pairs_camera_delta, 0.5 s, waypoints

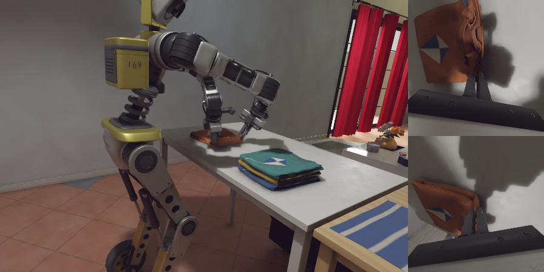R 181 0 1252, -49 81 34, 70 59 -39, 6. L 44 16 1168, 3 74 67, 16 66 -73, 6. Base. Camera 1130, 6 -96 -28

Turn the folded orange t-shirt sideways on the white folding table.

R: position x=+7 y=+11 z=-7 rotation rx=-1.3 ry=+2.5 rz=-1.1 grip=+22 | L: position x=+3 y=+11 z=-7 rotation rx=-2.2 ry=-2.0 rz=-0.7 grip=+22 | base forward=+0 left=+0 turn_left=+0.0
